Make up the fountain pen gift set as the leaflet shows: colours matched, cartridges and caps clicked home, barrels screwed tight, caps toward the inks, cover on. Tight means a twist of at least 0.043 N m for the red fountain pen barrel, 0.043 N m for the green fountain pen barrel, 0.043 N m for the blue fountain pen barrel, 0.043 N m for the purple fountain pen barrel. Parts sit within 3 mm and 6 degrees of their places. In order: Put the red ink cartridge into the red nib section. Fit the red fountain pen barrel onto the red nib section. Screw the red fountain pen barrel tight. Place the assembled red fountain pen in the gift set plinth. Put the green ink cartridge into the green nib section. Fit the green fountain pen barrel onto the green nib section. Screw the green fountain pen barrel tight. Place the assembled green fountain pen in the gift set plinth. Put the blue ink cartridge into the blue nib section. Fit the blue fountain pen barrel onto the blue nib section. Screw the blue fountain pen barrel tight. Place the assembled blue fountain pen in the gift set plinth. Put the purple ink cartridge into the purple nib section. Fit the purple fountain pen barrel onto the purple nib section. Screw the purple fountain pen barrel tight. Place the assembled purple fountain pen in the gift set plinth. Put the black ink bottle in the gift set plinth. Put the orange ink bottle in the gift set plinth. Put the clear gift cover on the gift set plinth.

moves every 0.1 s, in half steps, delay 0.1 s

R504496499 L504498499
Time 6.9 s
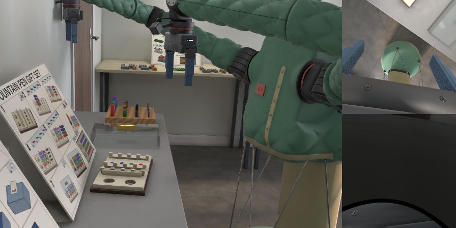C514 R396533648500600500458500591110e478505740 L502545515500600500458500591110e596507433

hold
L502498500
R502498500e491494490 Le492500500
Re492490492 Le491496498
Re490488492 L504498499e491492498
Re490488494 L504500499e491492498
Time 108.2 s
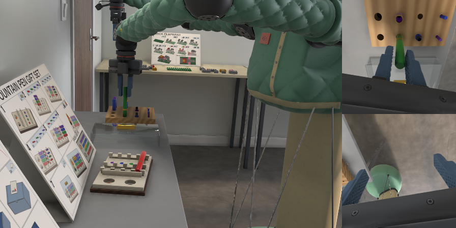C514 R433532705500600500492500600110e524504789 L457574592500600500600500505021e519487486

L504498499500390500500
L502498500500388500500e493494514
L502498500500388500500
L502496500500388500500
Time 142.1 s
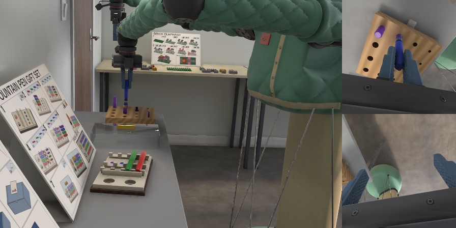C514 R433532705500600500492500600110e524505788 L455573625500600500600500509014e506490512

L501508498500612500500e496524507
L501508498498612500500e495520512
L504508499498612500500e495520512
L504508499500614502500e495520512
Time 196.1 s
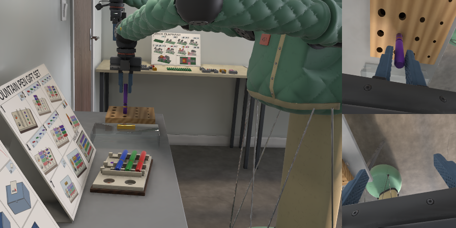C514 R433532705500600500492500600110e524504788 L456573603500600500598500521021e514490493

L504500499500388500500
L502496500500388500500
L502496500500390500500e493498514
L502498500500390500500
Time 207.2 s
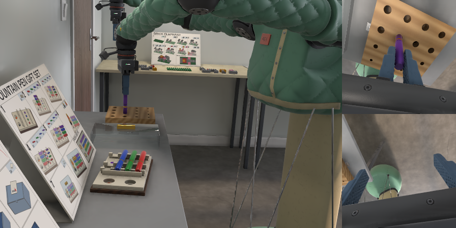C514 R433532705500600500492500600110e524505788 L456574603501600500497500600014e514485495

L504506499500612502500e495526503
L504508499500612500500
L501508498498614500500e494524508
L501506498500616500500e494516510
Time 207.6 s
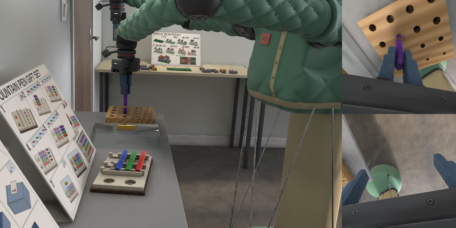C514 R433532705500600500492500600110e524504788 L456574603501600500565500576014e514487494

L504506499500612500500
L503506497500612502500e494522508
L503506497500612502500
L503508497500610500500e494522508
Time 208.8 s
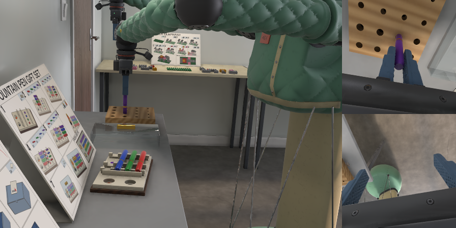C514 R433532705500600500492500600110e524504788 L456574603500600500489500401014e514493493

L504506499500606500500e496514507
L503506497500602500500
L503502497500588500500
L504498499500552500500
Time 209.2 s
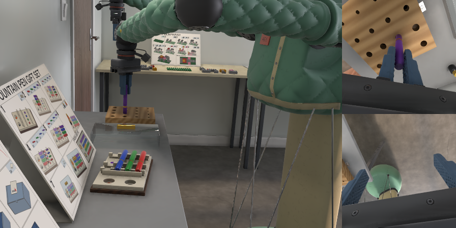C514 R433532705500600500492500600110e524505788 L456574603500600500426500433014e514494493

L504496499500522500500
hold
L504496499
hold
hold
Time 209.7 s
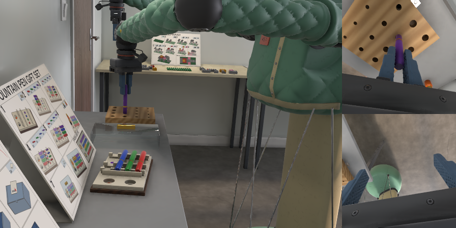C514 R433532705500600500492500600110e524505788 L456574603500600500420500440014e514494493

hold
L502496500500498500510
L502494500500492500507e495498512
L504494499500466502500e495496512
L504496499500438502500
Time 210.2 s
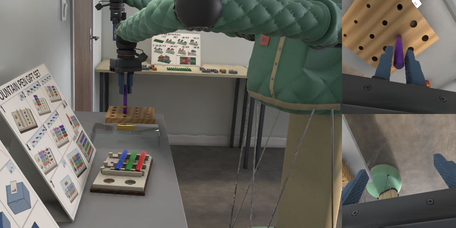C514 R433532705500600500492500600110e524506788 L456574603500600500427500432021e514493493

L501494498500414500500
L501498498500396500500e494502510
L502498500500390500500
L502496500500390500500e493496514
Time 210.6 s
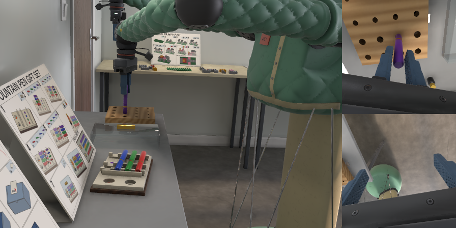C514 R433532705500600500492500600110e524505788 L456574603500600500481500402021e514493493

L504498499500390500500
L502496500500388500500e493498514
L504498499500390500500
L504498499500386500500e493498514
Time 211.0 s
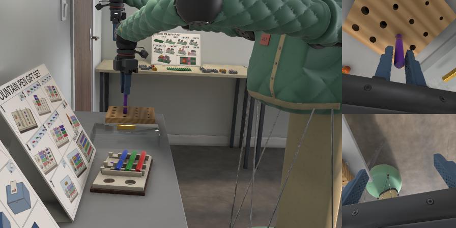C514 R433532705500600500492500600110e524505788 L456574603500600500567500426021e514490493

L504498499500388500500
L502496500500388500500
L501498498500388500500e493496514
L501498498500388500500
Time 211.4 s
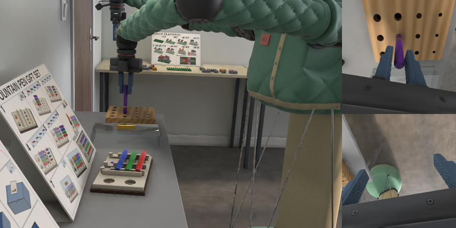C514 R433532705500600500492500600110e524505788 L456574603500600500600500491021e514489494

L502496500500390500500
L504498499500390500500e493498514
L504498499500390500500
L502496500500390500500e493498514
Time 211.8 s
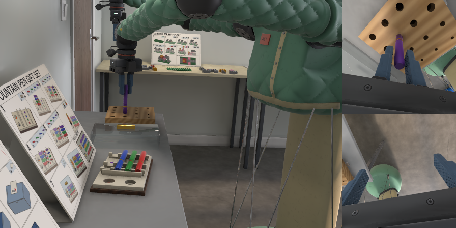C514 R433532705500600500492500600110e524505788 L456574603500600500567500574021e514486494

L502498500500388500500
L502496500500390500500e494490516
L504498499500388500500
L504496499500390500500
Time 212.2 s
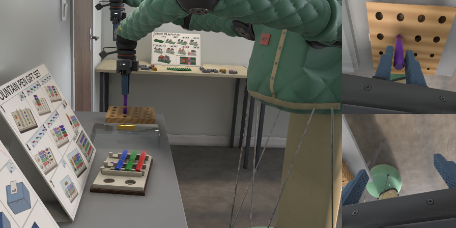C514 R433532705500600500492500600110e524505788 L456574603500600500499500600021e514484495

L504498499500392500500e495498512
L501498498500388500500e494490516
L502498500500388500500
L502496500500386500500e494492516
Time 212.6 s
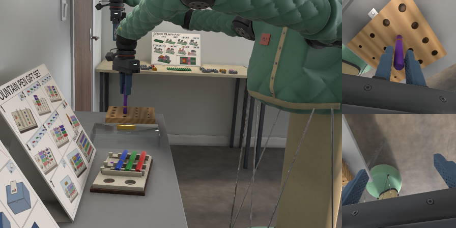C514 R433532705500600500492500600110e524505788 L456574603501600500419500559021e514480497

L504496499500390500500
L504496499500402502500e495488515
L504498499500420502500
L502496500500450500500
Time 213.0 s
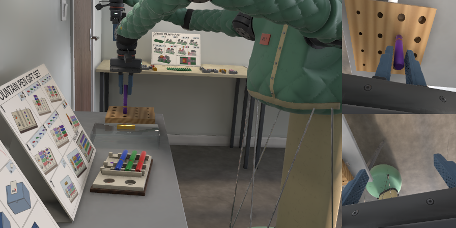C514 R433532705500600500492500600110e524505788 L456574603500600500400500491021e514476498

L501498498500480500500
hold
L504498499500500500500
L504496499500500500479
hold
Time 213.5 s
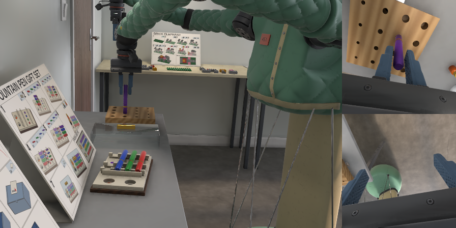C514 R433532705500600500492500600110e524505788 L456574603500600500402500482021e514476498

hold
hold
hold
hold
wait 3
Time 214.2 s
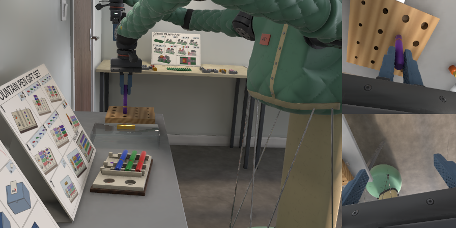C514 R433532705500600500492500600110e524505788 L456574603500600500402500482014e514476498

L502500500
L502504500
L504510499500512500500
L504514499500530500500e490520511
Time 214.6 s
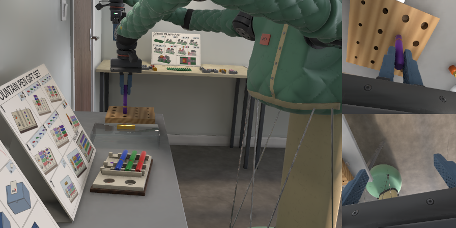C514 R433532705500600500492500600110e524505788 L456574603500600500402500483014e514476498

L504516499500558500500e491528506
L502516500500584500500e491536504
L501516498500600500500e492538502
L503516497500604500500e493532504
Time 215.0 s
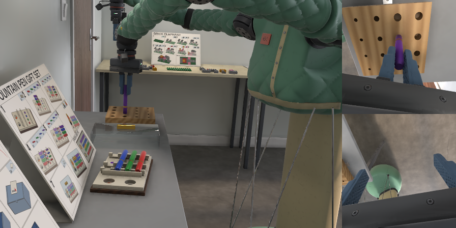C514 R433532705500600500492500600110e524504788 L456575603500600500408500540014e514479497

L504516499500604500500e493532504
L504516499500604500500e493532504
L504516499500604500500e493532504
L504516499500606500500e493534504
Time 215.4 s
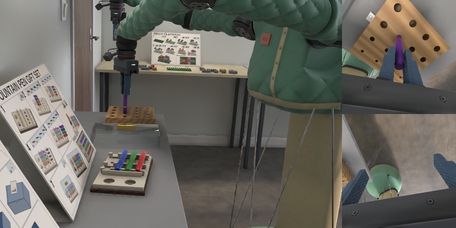C514 R433532705500600500492500600110e524505788 L456575603500600500461500592014e514482496

L504516499500604500500e493534504
L504516499500602500500e493528506
L504516499500604500500e494524508
L504516499500606500500e495528503
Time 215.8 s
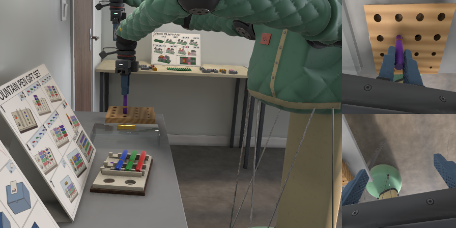C514 R433532705500600500492500600110e524504788 L456575603500600500527500596014e514484495

L504516499500604500500e493530506
L504516499500602500500e495528503
L506516499500588500500e494524508
L506516499500564500500
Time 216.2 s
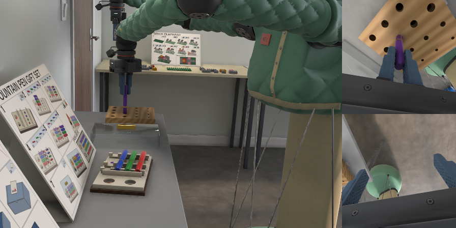C514 R433532705500600500492500600110e524505788 L456575603500600500588500547014e514487495

L504516499500536500500
L503516497500514500500
hold
hold
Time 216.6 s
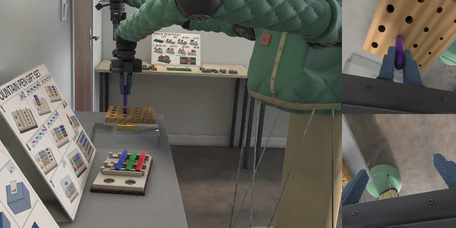C514 R433532705500600500492500600110e524505788 L456575603500600500595500532014e514487495

L504516499500508500500
L504516499500518500500
L504516499500528500500
L502498500500492500500
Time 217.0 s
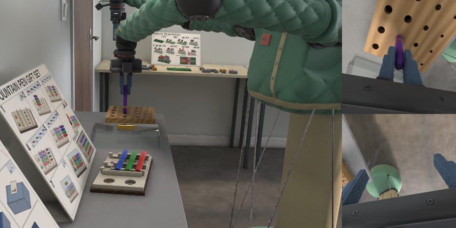C514 R433532705500600500492500600110e524505788 L456575603500600500598500521014e514488495

hold
hold
L504498499
hold
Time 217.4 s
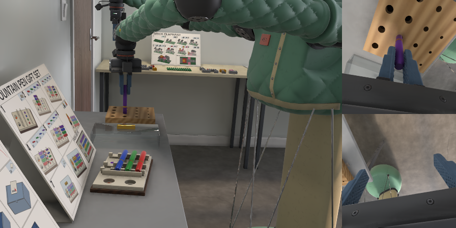C514 R433532705500600500492500600110e524505788 L456574603501600500595499530014e514488494

L504496499500500500500
hold
hold
hold
L502496500500500500514
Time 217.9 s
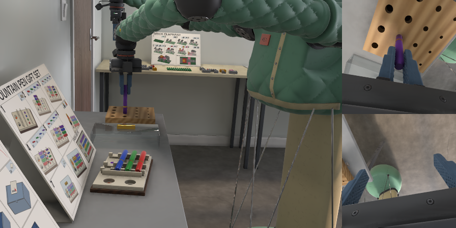C514 R433532705500600500492500600110e524505788 L456574603501600500595499530014e514488494

hold
hold
L504498499
L504500499503502503500
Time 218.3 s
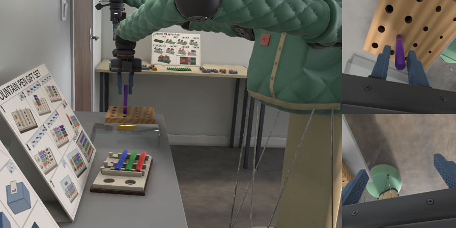C514 R433532705500600500492500600110e524505788 L456574603501600500595499530028e514488495

L502502500512504505500
L502504500522510507500
L502508500537516510500
L504512499550522511500
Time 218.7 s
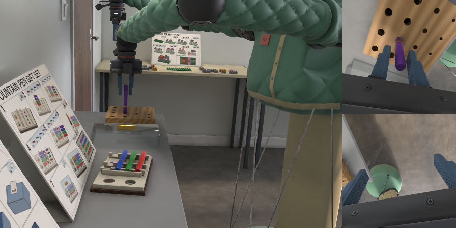C514 R433532705500600500492500600110e524505788 L456575603498599512597500525028e518496486

L504514499558526511500e553618422
L504512501562526510500e556628433
L503510503559524506500
L502510501552522504500
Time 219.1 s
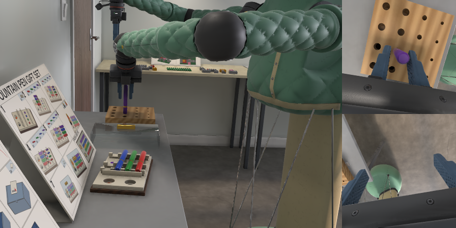C514 R433532705500600500492500600110e524506788 L456578604497586551600500506028e530520470

L504506501539516501500
L504504501525510500500
hold
hold
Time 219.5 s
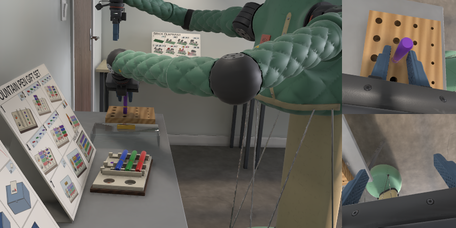C514 R433532705500600500492500600110e524506789 L457580604503571571600500496028e536535468

hold
hold
L502498500500500500472
hold
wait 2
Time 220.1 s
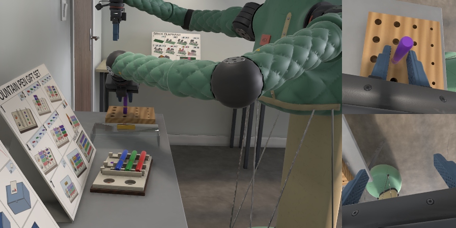C514 R433532705500600500492500600110e524505788 L457580604503570571600500496028e536535468

hold
hold
hold
hold
L501494498
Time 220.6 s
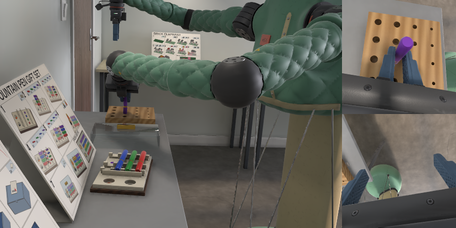C514 R433532705500600500492500600110e524506788 L457580604503571571600500496014e536535468

L502486500
L504470499
L504448499e489474505
L503430495498500499500e486460503
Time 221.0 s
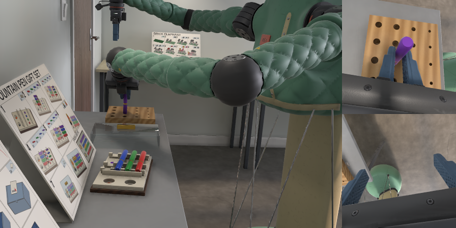C514 R433532705500600500492500600110e524506788 L457576604503571571600501496014e536534467

L503420487494500499500e486448501
L503430470486500501500e492442494
L504456439471500501500e494424491
L505484410457500502500e499412488
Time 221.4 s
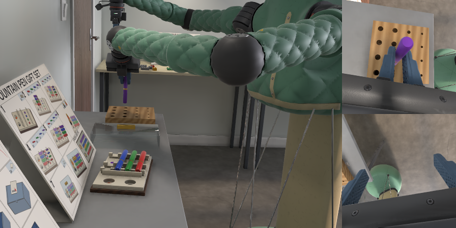C514 R433532705500600500492500600110e524505788 L457561597502578562600500496014e535517464

L506504388447500502500e502402489
L508514377441500502500
L507518375439502502500
L505518373439500502500e496422509
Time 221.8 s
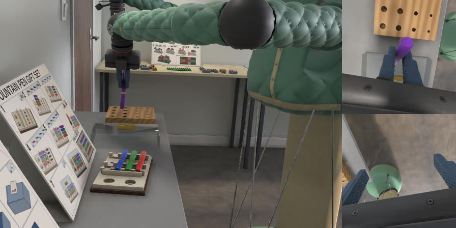C514 R433532705500600500492500600110e524506788 L458564572501597525600500496014e538497460

L505520375439500502500e496424511
L507518373437500503500
L508518377439500502500
L507516375439500502500e489452521
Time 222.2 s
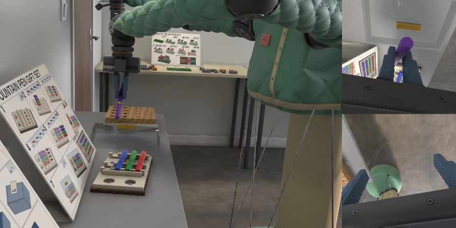C514 R433532705500600500492500600110e524505788 L458568545499598481600500496014e539483461

L507516375439500502500e486454526
L507518375439500502500e484464527
L507522381443502503500
L505528390451502503500
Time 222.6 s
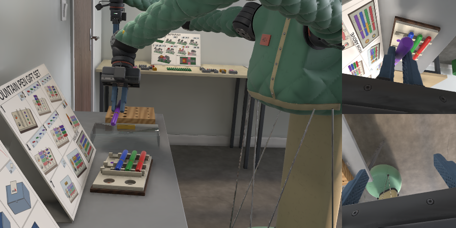C514 R433532705500600500492500600110e524505788 L459572522497584446600500496014e538475464

L505542410467500502500
L505554427482500500500e490526502
L506560441
L505554453
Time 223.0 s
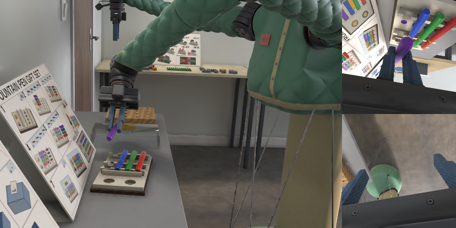C514 R433532705500600500492500600110e524505788 L460584502497571430600500495014e538478464

L505538468
L504522481
hold
hold
